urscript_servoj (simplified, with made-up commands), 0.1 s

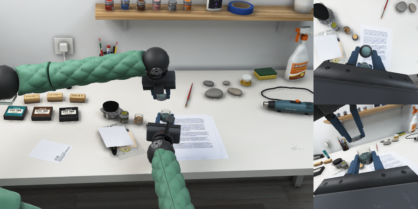R joints 51 38 -69 89 127 14 -67, 968 -88 889, 83 56 0, 56 -83 0, 35. L joints 67 9 -62 71 32 -94 86, 1003 -39 944, 44 18 -88, 58 -80 13, 36. Torso joints 691. Camera -75 -838 1754, 67 51 -54, 63 -78 5
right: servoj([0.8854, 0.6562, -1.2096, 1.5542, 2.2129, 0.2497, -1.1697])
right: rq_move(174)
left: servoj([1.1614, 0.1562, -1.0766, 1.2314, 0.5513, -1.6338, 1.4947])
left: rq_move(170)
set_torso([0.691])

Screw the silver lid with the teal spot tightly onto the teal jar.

right: servoj([0.8852, 0.6551, -1.2098, 1.5531, 2.2124, 0.2498, -1.1699])
right: rq_move(197)
left: servoj([1.1526, 0.1281, -1.0751, 1.2600, 0.5260, -1.6954, 1.5932])
left: rq_move(184)
